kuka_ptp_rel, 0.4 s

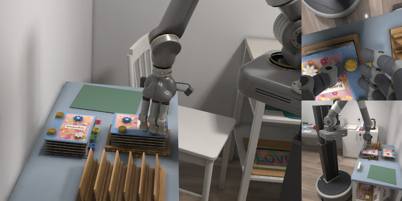R joints -41 31 9 127 -19 26 -54, 331 318 103, 0 0 -100, -31 95 0, 25, tips 0 -25 176, 30 23 178, 0 24 178, -30 24 178. Torso joints 830. Base. Camera -428 1441 866, 51 -73 -45, -79 -60 7

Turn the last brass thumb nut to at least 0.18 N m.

PTP_REL {A1 10.47, A2 1.63, A3 11.76, A4 0.07, A5 -16.12, A6 2.20, A7 -37.43}
GRIP(26.1)
